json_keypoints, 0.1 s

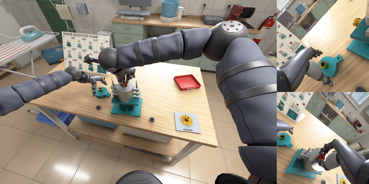R 541 19 210, 1 0 -100, 92 -39 1, 18, tips 15 29 124, 24 61 125, 6 63 126, -10 40 63, -21 39 57. L 665 194 57, 0 -1 -100, -84 55 0, 96, tips 15 12 123, 21 -105 124, 4 -106 125, -13 -106 122, -27 -101 104. Base. Head -6 48. Camera 129 -7 586, 67 -7 -74, -11 -99 0
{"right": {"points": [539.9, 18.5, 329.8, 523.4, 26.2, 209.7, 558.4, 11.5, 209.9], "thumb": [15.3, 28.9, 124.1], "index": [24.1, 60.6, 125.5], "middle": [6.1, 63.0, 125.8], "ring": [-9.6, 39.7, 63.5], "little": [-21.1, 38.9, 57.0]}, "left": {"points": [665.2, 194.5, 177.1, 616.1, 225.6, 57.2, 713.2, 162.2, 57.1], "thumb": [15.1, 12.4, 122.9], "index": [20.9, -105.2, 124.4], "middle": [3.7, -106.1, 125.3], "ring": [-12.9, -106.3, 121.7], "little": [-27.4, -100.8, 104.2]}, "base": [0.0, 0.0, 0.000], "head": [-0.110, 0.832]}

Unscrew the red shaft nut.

{"right": {"points": [540.1, 17.6, 329.6, 528.4, 18.1, 209.7, 551.3, 18.2, 209.6], "thumb": [15.3, 46.9, 118.1], "index": [22.1, 50.5, 122.5], "middle": [6.1, 52.0, 120.8], "ring": [-9.6, 39.7, 61.2], "little": [-20.0, 38.9, 54.9]}, "left": {"points": [665.0, 193.7, 177.4, 615.9, 224.9, 57.5, 713.1, 161.4, 57.3], "thumb": [15.2, 12.5, 123.1], "index": [21.8, -105.5, 124.4], "middle": [3.7, -106.3, 125.2], "ring": [-12.8, -105.6, 121.6], "little": [-28.1, -104.0, 102.2]}, "base": [0.1, 0.0, 0.000]}
